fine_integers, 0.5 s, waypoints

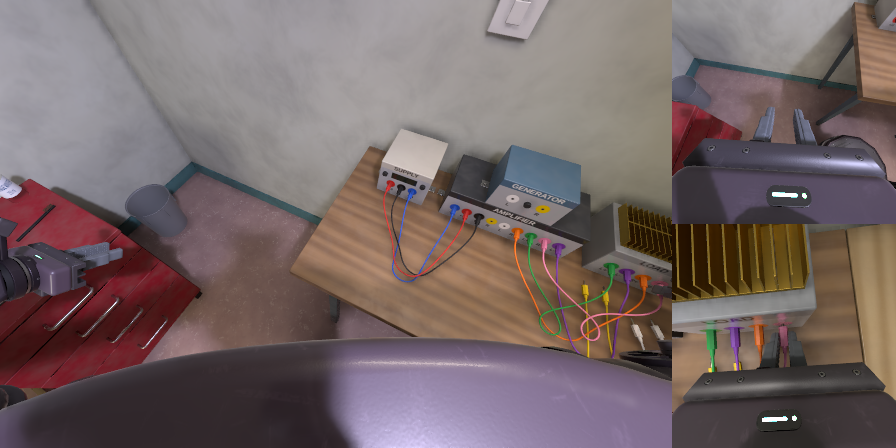R 271 -827 839, 44 -27 -86, -52 -86 0, 12. L 382 455 987, 65 -31 -69, -43 -90 1, 27. Base. Camera 118 -3 1477, 53 -3 -85, -6 -100 0
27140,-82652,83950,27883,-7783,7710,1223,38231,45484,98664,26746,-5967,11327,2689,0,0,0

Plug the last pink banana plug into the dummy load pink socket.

28396,-83396,84283,27659,-7781,8155,0,38249,45458,98670,26756,-5968,11308,2689,5,-3,2
